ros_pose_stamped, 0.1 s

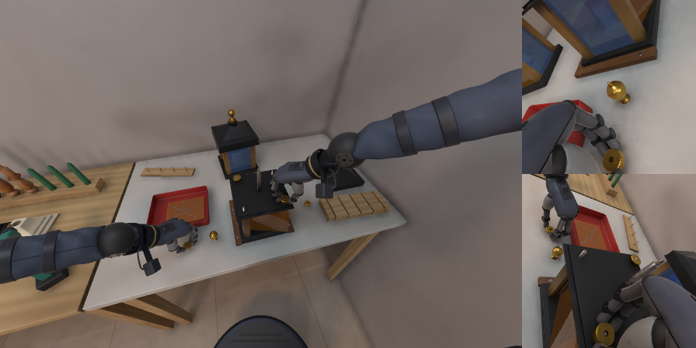R 445 -68 181, 0 1 -100, 42 91 1, 19, tips 15 29 124, 24 63 125, 6 63 125, -10 43 56, -22 42 51. L 379 243 15, 0 0 -100, -77 63 0, 19, tips 14 -30 124, 24 -63 125, 6 -64 125, -10 -43 56, -22 -41 51. Base. Head 0 45. Camera 132 0 590, 71 0 -70, 0 -100 0
right_pose: {position: {x: 0.4450, y: -0.0682, z: 0.1814}, orientation: {x: -0.217, y: -0.976, z: -0.006, w: 0.000}}
right_gripper: {position: 0.0188}
right_thumb: {thumb_x: 0.0146, thumb_y: 0.0290, thumb_z: 0.1242}
right_index: {index_x: 0.0239, index_y: 0.0629, index_z: 0.1253}
right_middle: {middle_x: 0.0063, middle_y: 0.0627, middle_z: 0.1254}
right_ring: {ring_x: -0.0100, ring_y: 0.0433, ring_z: 0.0558}
right_little: {little_x: -0.0221, little_y: 0.0417, little_z: 0.0510}
left_pose: {position: {x: 0.3793, y: 0.2434, z: 0.0153}, orientation: {x: -0.429, y: 0.903, z: -0.001, w: 0.000}}
left_gripper: {position: 0.0189}
left_thumb: {thumb_x: 0.0144, thumb_y: -0.0297, thumb_z: 0.1240}
left_index: {index_x: 0.0235, index_y: -0.0629, index_z: 0.1254}
left_middle: {middle_x: 0.0065, middle_y: -0.0644, middle_z: 0.1250}
left_ring: {ring_x: -0.0097, ring_y: -0.0432, ring_z: 0.0557}
left_little: {little_x: -0.0219, little_y: -0.0414, little_z: 0.0510}
base: {forward: 0.0000, left: 0.0000, turn_left: 0.000}
head: {pan: 0.001, tilt: 0.782}

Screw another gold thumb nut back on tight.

right_pose: {position: {x: 0.4451, y: -0.0679, z: 0.1811}, orientation: {x: -0.269, y: -0.963, z: -0.002, w: -0.001}}
right_gripper: {position: 0.0038}
right_thumb: {thumb_x: 0.0155, thumb_y: 0.0344, thumb_z: 0.1233}
right_index: {index_x: 0.0229, index_y: 0.0596, index_z: 0.1243}
right_middle: {middle_x: 0.0062, middle_y: 0.0589, middle_z: 0.1242}
right_ring: {ring_x: -0.0101, ring_y: 0.0428, ring_z: 0.0572}
right_little: {little_x: -0.0211, little_y: 0.0412, little_z: 0.0525}
left_pose: {position: {x: 0.3794, y: 0.2437, z: 0.0150}, orientation: {x: -0.429, y: 0.903, z: -0.001, w: 0.000}}
left_gripper: {position: 0.0035}
left_thumb: {thumb_x: 0.0165, thumb_y: -0.0410, thumb_z: 0.1210}
left_index: {index_x: 0.0222, index_y: -0.0557, index_z: 0.1233}
left_middle: {middle_x: 0.0063, middle_y: -0.0607, middle_z: 0.1234}
left_ring: {ring_x: -0.0098, ring_y: -0.0435, ring_z: 0.0555}
left_little: {little_x: -0.0214, little_y: -0.0411, little_z: 0.0513}
base: {forward: 0.0001, left: 0.0000, turn_left: 0.000}
head: {pan: 0.002, tilt: 0.783}
